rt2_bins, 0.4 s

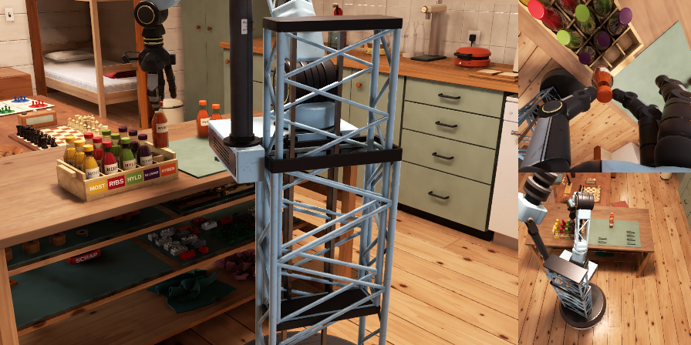R 525 319 1063, 8 -3 -100, 93 -36 8, 23, tips 0 -24 175, 30 94 176, 0 21 177, -30 96 176. Base. Camera -1354 562 1464, 90 -28 -33, -30 -96 0

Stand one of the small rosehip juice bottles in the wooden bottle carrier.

0 128 128 126 128 128 128 243 128 127 128 128 128 128 128 130 129 128 128 128 128 128 128
